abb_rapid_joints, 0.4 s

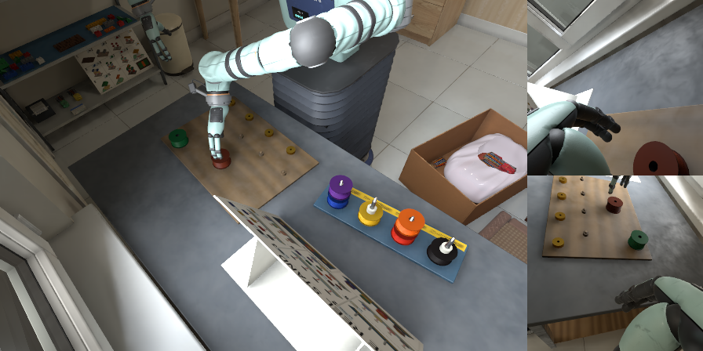R joints 40 94 -24 105 143 -93 12, 423 -368 901, -45 -3 -89, 64 69 -34, 81, tips 13 -10 103, 18 89 104, 3 90 105. L joints 113 30 -105 91 -139 101 -80, 561 51 826, -1 0 -100, -73 -68 0, 66, tips 12 0 105, 20 -79 106, 5 -79 105. Torso joints 161. Base. Camera 873 617 1500, -38 -47 -80, -72 70 -7
T_ROB_R: MoveAbsJ [40.0,94.3,-24.5,105.0,143.5,-93.5,11.9], vmax, fine, tool0;
T_ROB_R: g_MoveTo 80.6;
T_ROB_R: Set_thumb [12.6,-10.4,103.3];
T_ROB_R: Set_index [17.8,89.0,104.3];
T_ROB_R: Set_middle [3.4,89.7,105.3];
T_ROB_L: MoveAbsJ [113.2,30.4,-104.8,91.4,-138.8,101.0,-79.8], vmax, fine, tool0;
T_ROB_L: g_MoveTo 66.2;
T_ROB_L: Set_thumb [12.4,0.0,104.5];
T_ROB_L: Set_index [20.3,-78.7,105.5];
T_ROB_L: Set_middle [5.1,-78.9,105.4];
Set_torso [160.6];
Set_base [0.0,0.0,0.0];

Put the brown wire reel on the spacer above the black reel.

T_ROB_R: MoveAbsJ [39.9,94.3,-24.5,105.0,143.5,-93.4,11.8], vmax, fine, tool0;
T_ROB_R: Set_thumb [12.6,-10.3,103.3];
T_ROB_R: Set_middle [3.4,89.6,105.3];
T_ROB_L: MoveAbsJ [111.1,27.9,-105.2,88.6,-139.9,99.6,-78.5], vmax, fine, tool0;
T_ROB_L: g_MoveTo 66.3;
T_ROB_L: Set_thumb [12.5,0.4,104.5];
T_ROB_L: Set_index [20.3,-78.9,105.5];
T_ROB_L: Set_middle [5.0,-79.1,105.4];
